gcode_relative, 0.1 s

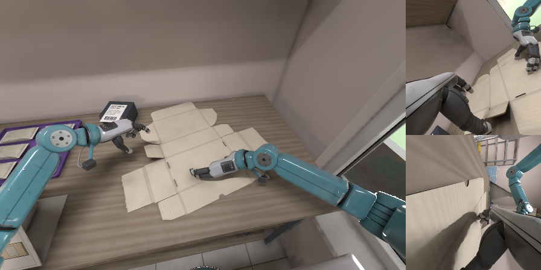R 479 -110 10, 68 23 -70, -29 96 3, 96, tips 15 -25 115, 21 118 117, 4 119 118. L 566 130 107, 22 -30 -93, -55 75 -38, 51, tips 15 -2 125, 15 -92 126, 6 -43 77. Base. Head -11 48. Camera 146 -15 556, 66 -13 -74, -20 -98 0

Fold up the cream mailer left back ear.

T2 G91 G1 X0.0 Y0.0 Z0.0 A0.0 B0.0 C0.0 S79.4
T2 M100 (thumb) 0.0 4.4 -1.0
T2 M100 (index) 1.6 -2.8 -0.4
T2 M100 (middle) -0.7 -26.2 15.4
